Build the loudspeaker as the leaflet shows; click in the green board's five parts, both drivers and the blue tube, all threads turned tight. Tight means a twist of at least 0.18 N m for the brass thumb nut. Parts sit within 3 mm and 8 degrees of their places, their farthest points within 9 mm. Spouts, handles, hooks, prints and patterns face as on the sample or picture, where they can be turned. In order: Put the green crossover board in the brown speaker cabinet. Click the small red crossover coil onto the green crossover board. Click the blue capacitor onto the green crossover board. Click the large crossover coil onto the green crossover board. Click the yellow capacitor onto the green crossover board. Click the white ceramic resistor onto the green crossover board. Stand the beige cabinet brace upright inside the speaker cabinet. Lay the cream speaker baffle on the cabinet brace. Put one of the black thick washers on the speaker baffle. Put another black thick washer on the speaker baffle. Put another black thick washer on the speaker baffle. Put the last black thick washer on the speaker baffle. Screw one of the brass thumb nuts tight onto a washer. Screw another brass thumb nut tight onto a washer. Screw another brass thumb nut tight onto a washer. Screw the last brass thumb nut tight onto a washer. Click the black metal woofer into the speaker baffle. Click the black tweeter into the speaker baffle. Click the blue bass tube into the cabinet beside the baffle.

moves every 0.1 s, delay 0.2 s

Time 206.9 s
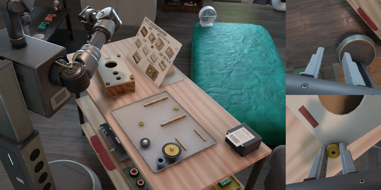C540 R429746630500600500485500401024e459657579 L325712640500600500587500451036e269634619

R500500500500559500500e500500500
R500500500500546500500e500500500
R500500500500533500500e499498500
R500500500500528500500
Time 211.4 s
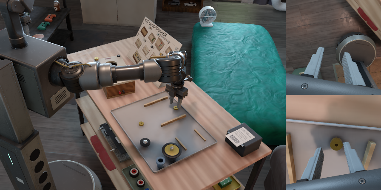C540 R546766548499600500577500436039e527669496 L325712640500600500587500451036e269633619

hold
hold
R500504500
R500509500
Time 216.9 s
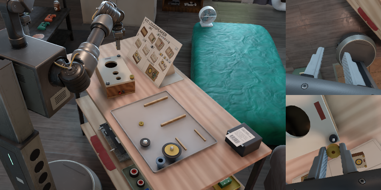C540 R462733643500600500479500598024e458651578 L325712640500600500587500451036e269634619

R500511499
R501521500
R501526500
R501524500
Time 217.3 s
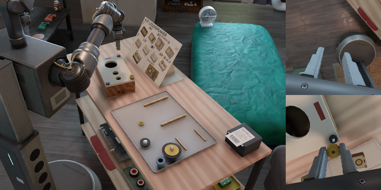C540 R462734643500600501479500598024e458652578 L325712640500600500587500451036e269634619

R500519500500500500500
R500513500
R500507500
hold
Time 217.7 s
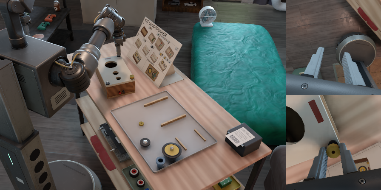C540 R462744643500600500479500598024e459657579 L325712640500600500587500451036e269634619

hold
hold
R500503500500523500500
R500503500500546500500
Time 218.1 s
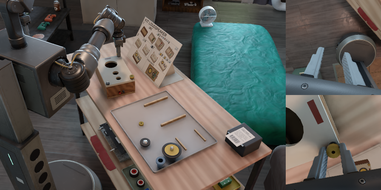C540 R462745643500600500479500598024e459658580 L325712640500600500587500451036e269634619

R500503500500560500500
R500503500500562500500
R500503499500563500500
R500503499500563500500e499507501
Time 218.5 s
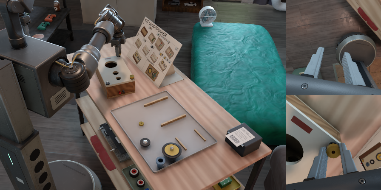C540 R462745643500600500526500597024e459661580 L325712640500600500587500451036e269634619

R500503499500563500500e500502500
R500502499500563500500e501501500
R500502499500563500500e501502500
R500502499500563500500e499501500
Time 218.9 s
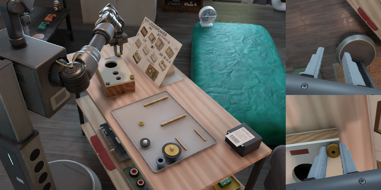C540 R462745643500600500593500536024e458664581 L325712640500600500587500451036e269634619

R500502499500563500500e499501500
R499502499500563500500e501501500
R499502499500563500500e501501500
R499502499500563501500e500503500
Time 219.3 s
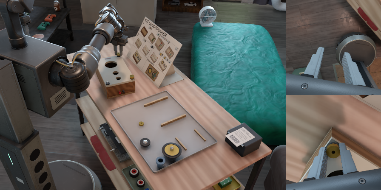C540 R462745643500600500589500455024e458665581 L325712640500600500587500451036e269633619

R499502499500563501500e500502500
R499502499500563501500e501499499
R499502499500562500500e501500500
R499502499500563500500e500501500
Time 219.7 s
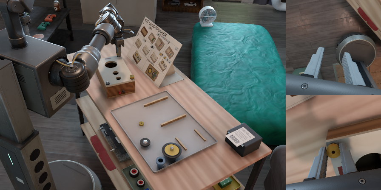C540 R462745643500600500526500403024e458665581 L325712640500600500587500451036e269633619

R499502500500563500500e501500500
R499502500500562500500e501500500
R499502500500563500500e500503501
R499502500500563500500e500503501
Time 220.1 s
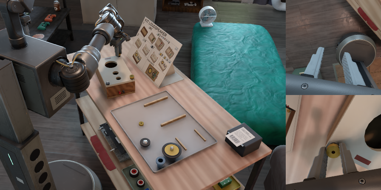C540 R462745643500600500455500410024e458665581 L325712640500600500587500451036e269634619

R499502500500563500500e500503501
R500502500500563500500e501499500
R500502500500563500500e502499500
R500502500500562500500
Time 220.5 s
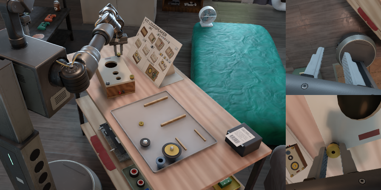C540 R462745643500600500401500483024e457665581 L325712640500600500587500451036e269634619

R500502500500558500500e499507502
R500502500500551500510e501504501
R500502500500532500509
R500502500500514500500
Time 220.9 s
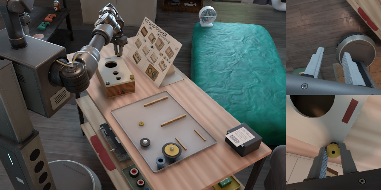C540 R462745643500600500419500558024e457666582 L325712640500600500587500451036e269633619

hold
R499499500500497500500
R499498500500477500500
R500497500500455500500
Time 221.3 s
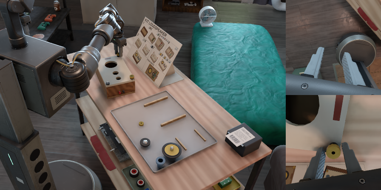C540 R462746643500600500432500573033e457667582 L325712640500600500587500451036e269634619

R501498499500442500500
R501499499500438500500
R500500499500438500500e505491497
R500500500500438500500e501496499
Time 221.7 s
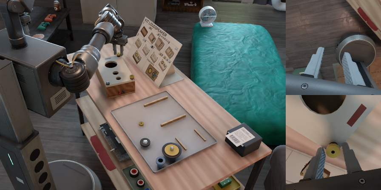C540 R462745643500600500403500523033e458663581 L325712640500600500587500451036e269633619

R500500500500438501500e500500500
R500500500500438500500e500500500
R500500500500438500500e500500500
R500500499500438500500e499499500
